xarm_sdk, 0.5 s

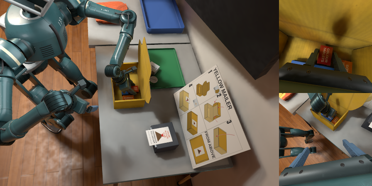R 429 -192 231, 1 57 -82, 100 0 1, 110. L 526 101 22, 46 34 -82, 60 -80 0, 47. Base. Camera 767 -522 1060, -16 50 -85, 87 48 12
right.set_servo_cartesian([428.7, -191.6, 230.8, 179.3, -34.7, 90.1])
right.set_gripper_position(850)
left.set_servo_cartesian([526.5, 100.5, 22.2, 179.7, -34.7, 36.9])
left.set_gripper_position(360)
base.move(0.0, 0.0, 0.0)

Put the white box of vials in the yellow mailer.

right.set_servo_cartesian([428.6, -191.6, 230.8, 179.3, -34.7, 90.1])
left.set_servo_cartesian([525.8, 101.5, 86.7, 179.6, -34.7, 37.0])
